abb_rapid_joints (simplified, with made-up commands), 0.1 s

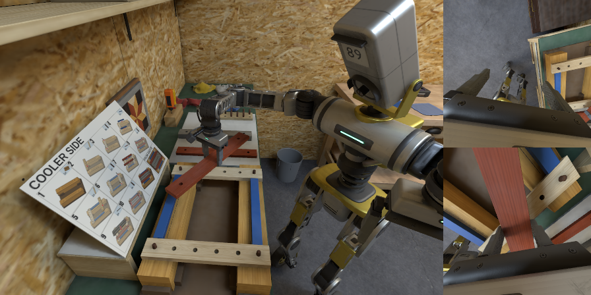R joints 77 61 -64 105 88 -106 22, 424 -304 201, -1 0 -100, 34 -94 0, 54. L joints 136 53 -104 98 -60 109 -106, 388 264 389, 0 1 -100, 46 -89 -1, 110. Torso joints 467. Base. Camera 729 268 737, -41 -69 -60, -85 52 -1
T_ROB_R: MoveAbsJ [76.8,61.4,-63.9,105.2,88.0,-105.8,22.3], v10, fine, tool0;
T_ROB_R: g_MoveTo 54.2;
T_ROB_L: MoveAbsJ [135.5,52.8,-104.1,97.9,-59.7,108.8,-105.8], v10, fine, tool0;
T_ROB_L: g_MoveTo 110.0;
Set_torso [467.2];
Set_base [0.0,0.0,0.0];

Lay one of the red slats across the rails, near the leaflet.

T_ROB_R: MoveAbsJ [78.4,53.1,-65.0,96.5,84.8,-106.3,12.4], v400, fine, tool0;
T_ROB_R: g_MoveTo 39.7;
